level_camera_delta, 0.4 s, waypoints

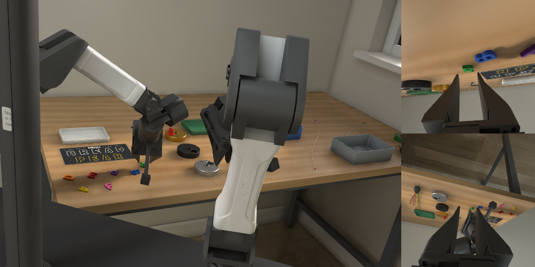R 105 422 844, -22 84 49, -85 8 -53, 26. L -83 576 1092, -13 70 71, -99 -1 -17, 30. Camera 601, 5 40 92, 99 -13 0

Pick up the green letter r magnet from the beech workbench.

R500500500 L498510502499500501500
